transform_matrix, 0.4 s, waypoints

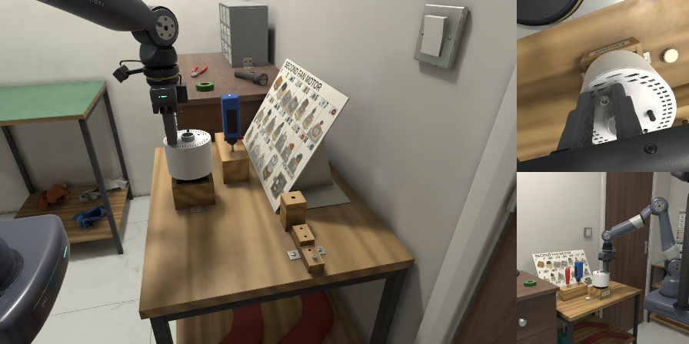R 402 233 176, 1 0 -100, 3 100 0, 21. Base. Camera 435 -463 468, 20 85 -50, 97 -23 -1
matrix: -0.999 0.034 0.006 0.402 0.034 0.999 0.002 0.233 -0.006 0.003 -1.000 0.176; gripper: 0.021
base: 0.000 0.000 0.000

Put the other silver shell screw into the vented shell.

matrix: -0.996 0.085 0.007 0.411 0.085 0.996 0.002 0.222 -0.006 0.002 -1.000 0.204
